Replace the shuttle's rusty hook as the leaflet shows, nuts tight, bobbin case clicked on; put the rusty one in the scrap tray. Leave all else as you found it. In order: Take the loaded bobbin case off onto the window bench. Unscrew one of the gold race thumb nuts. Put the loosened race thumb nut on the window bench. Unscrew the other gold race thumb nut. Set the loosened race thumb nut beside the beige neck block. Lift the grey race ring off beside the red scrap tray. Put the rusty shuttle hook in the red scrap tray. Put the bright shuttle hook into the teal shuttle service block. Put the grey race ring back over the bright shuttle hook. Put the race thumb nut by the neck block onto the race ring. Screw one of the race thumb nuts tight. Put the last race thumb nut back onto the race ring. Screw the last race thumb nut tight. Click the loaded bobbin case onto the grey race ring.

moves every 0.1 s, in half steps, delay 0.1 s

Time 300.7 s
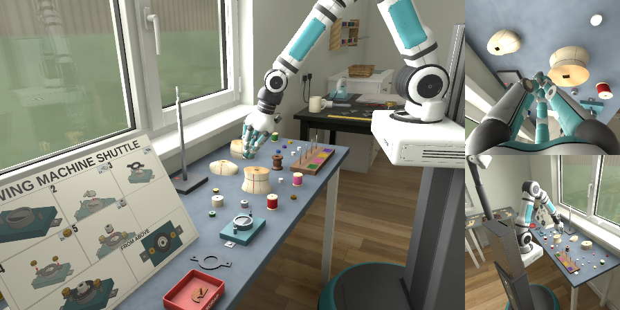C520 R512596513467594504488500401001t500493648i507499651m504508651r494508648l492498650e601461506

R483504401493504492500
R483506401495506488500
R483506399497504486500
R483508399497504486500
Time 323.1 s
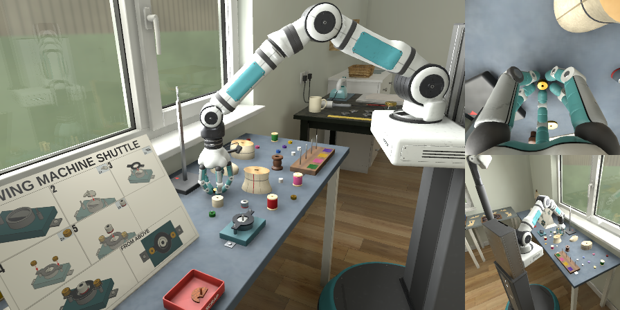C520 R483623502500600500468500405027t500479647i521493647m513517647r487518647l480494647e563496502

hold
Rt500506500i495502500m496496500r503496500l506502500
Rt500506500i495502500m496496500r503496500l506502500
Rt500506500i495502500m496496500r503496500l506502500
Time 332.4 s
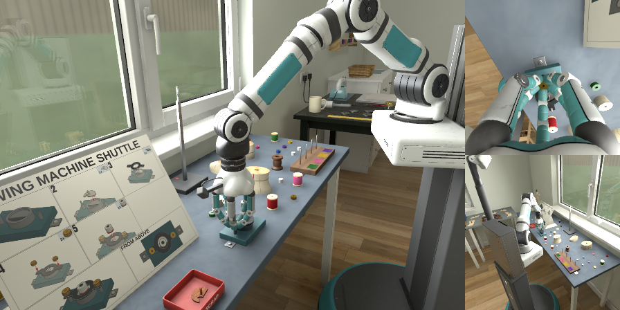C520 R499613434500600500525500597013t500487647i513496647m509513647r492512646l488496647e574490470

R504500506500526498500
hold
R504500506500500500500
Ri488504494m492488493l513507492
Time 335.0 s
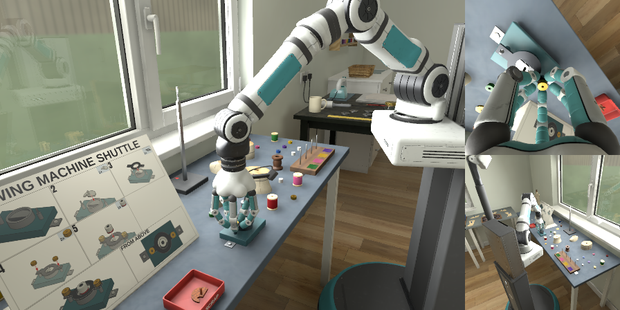C520 R499613435500600500442500418026t500479646i519493646m512517647r488517647l481494646e574490470

R502498502500396500500
R502498502500396502500
R502498500500396502500
R502496500500396500500
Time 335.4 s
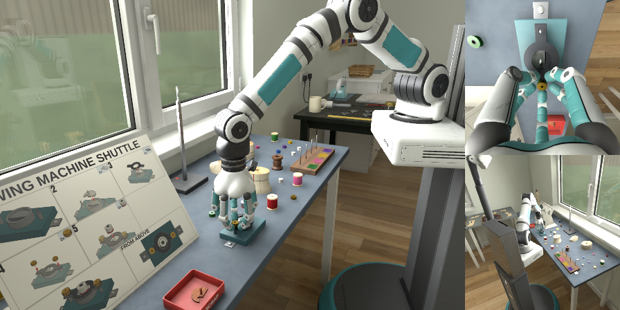C520 R499613435500600500518500402026t500479646i519493646m512517647r488517647l481494646e574490470

R502498502500396500500
R502498502500396500500
R502498502500396500500
R502498502500398500500
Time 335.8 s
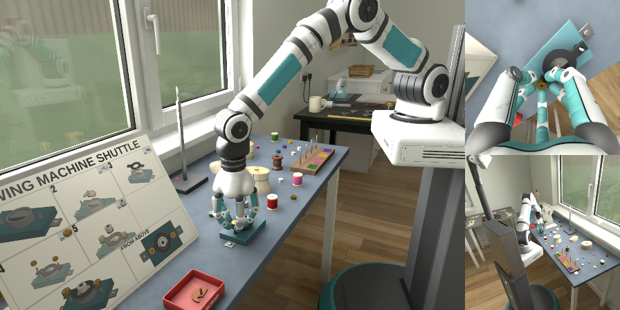C520 R499613435500600500583500444026t500479646i519493646m512517647r488517647l481494646e574490470

R502498502500424500500
R502496502500466500500
hold
hold
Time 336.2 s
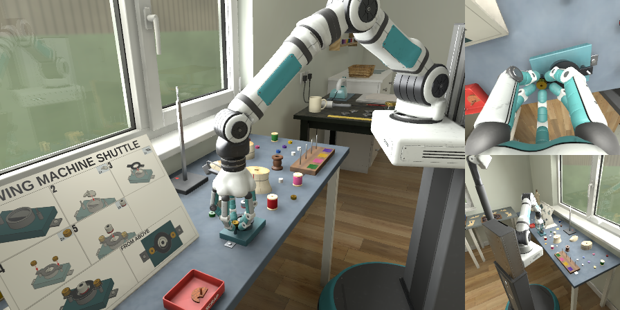C520 R499613435500600500599500485026t500479646i519493646m512517647r488517647l481494646e574490470

Ri501500500
Rt500503500i498501500m497497500r502497500l503501500
Rt500504500i497501500m497496500r503496500l504501500
Rt500504500i497501501m497496500r503496500l504501500
Rt500504500i496501500m497495499r503496499l505501500
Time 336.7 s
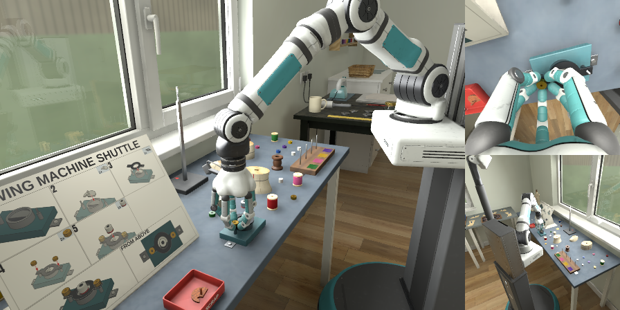C520 R499613435500600500599500485020t500482646i518494646m510514647r489514647l483495647e574490470

R502498502498502500500t500504500i496502500m497495500r503496500l505501500
R502498502498510500500t500499500i495502500m497496500r503496500l500500499
R502498502500546500500t500499500i495502500m499500500r500500499l499500499
R502500502500584500500t500503498i497501498m497497497r502497497l506502497
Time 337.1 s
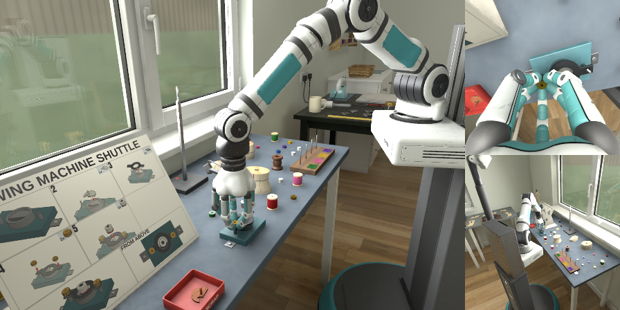C520 R499613435500600500595500469014t500483647i514495647m508511648r491512648l483495647e574490470

R502500502500602500500t500508497i494502495m495494495r505493495l511503495
R502498502500604500500t500510496i490503493m492489493r508489493l515504493
R502498502500604500500t500509496m492489493r508489493l515504493
R502496502500604500500i490503494r508489493
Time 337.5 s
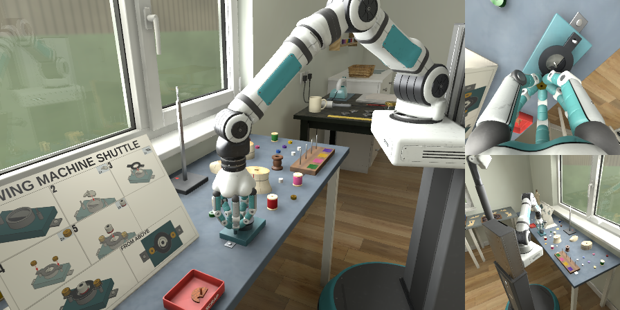C520 R499613435500600500554500416012t500485646i513496646m508510647r492511646l485497647e574490470

R502496502500604500500l514502493
R502498504500604500500m491490492
R504498504500604500500
R504498504500604498500
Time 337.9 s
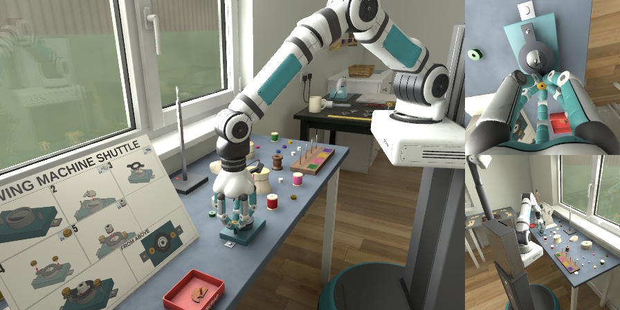C520 R499613434499600500478500402012t500485646i513496646m509510647r492512646l485497647e574490470

R504498504500604498500
R504498504500604498500
R504498504500604500500m491490493l515502492
R504498504500604500500
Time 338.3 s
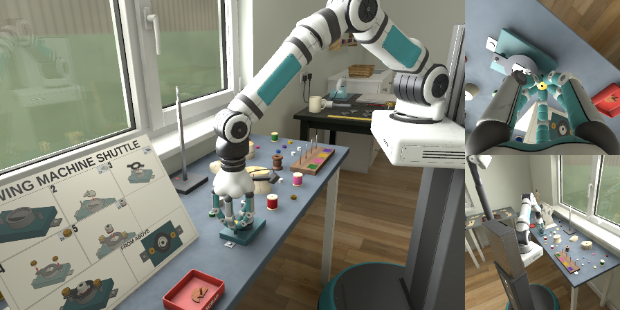C520 R499613434500600500415500447012t500486646i513496646m509510647r493512647l485497647e574490470

R504498504500604498500
R504498504500606498500
R506498502500606500500
R506498502500604500500
